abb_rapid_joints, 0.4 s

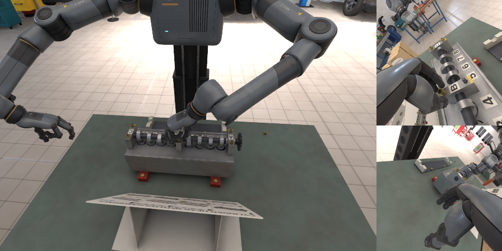R joints 40 72 -65 49 -52 88 44, 474 -460 185, 1 0 -100, -34 94 0, 72, tips 17 2 124, 28 91 125, 6 91 125, -13 40 67. L joints 60 53 -82 97 -82 37 140, 449 2 194, -1 1 -100, -12 99 1, 19, tips 17 -29 123, 25 -64 125, 6 -65 124, -13 -40 67. Torso joints 829. Base. Camera 912 87 704, -72 -8 -69, -9 100 -2
T_ROB_R: MoveAbsJ [39.9,72.1,-65.5,49.0,-51.6,88.0,43.7], vmax, fine, tool0;
T_ROB_R: g_MoveTo 72.2;
T_ROB_R: Set_thumb [16.6,2.3,123.8];
T_ROB_R: Set_index [27.6,90.9,124.7];
T_ROB_R: Set_middle [5.6,91.0,124.6];
T_ROB_R: Set_ring [-13.1,40.1,66.9];
T_ROB_L: MoveAbsJ [59.7,52.9,-81.6,96.5,-82.0,37.4,140.0], vmax, fine, tool0;
T_ROB_L: g_MoveTo 19.2;
T_ROB_L: Set_thumb [16.8,-28.8,123.5];
T_ROB_L: Set_index [25.1,-64.4,124.8];
T_ROB_L: Set_middle [5.6,-64.7,124.2];
T_ROB_L: Set_ring [-13.1,-40.3,66.5];
Set_torso [829.2];
Set_base [0.0,0.0,0.0];

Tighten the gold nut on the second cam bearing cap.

T_ROB_R: MoveAbsJ [39.8,72.2,-65.5,49.2,-51.6,87.9,43.8], vmax, fine, tool0;
T_ROB_R: g_MoveTo 71.8;
T_ROB_R: Set_thumb [16.7,2.6,123.7];
T_ROB_R: Set_index [28.0,90.8,124.6];
T_ROB_R: Set_middle [5.6,90.7,124.5];
T_ROB_R: Set_ring [-13.2,40.0,66.4];
T_ROB_L: MoveAbsJ [62.3,54.7,-84.2,100.7,-92.5,32.3,160.0], vmax, fine, tool0;
T_ROB_L: g_MoveTo 19.6;
T_ROB_L: Set_thumb [16.8,-29.0,123.5];
T_ROB_L: Set_index [24.8,-64.3,124.8];
T_ROB_L: Set_ring [-13.2,-40.3,66.6];
